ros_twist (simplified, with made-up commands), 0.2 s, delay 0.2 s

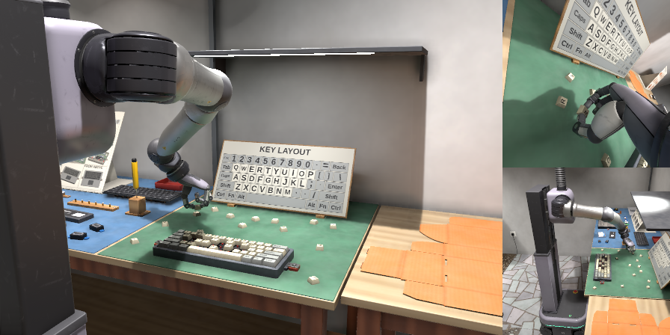R 531 26 29, 0 1 -100, 66 -75 0, 6, tips 15 25 90, 15 50 91, 6 37 55, -8 35 49. Base. Camera -497 -587 421, 89 39 -22, 40 -92 -1

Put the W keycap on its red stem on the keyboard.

twist: {linear: {x: -0.145, y: -0.073, z: 0.020}, angular: {x: -0.02, y: 0.02, z: -1.83}}
gripper: {position: 0.000}
thumb: {thumb_x: 0.000, thumb_y: 0.000, thumb_z: 0.000}
index: {index_x: 0.000, index_y: 0.000, index_z: 0.000}
middle: {middle_x: 0.000, middle_y: 0.000, middle_z: 0.000}
ring: {ring_x: 0.000, ring_y: 0.000, ring_z: 0.000}
cmd_vel: {linear: {x: 0.000, y: 0.000}, angular: {z: 0.00}}
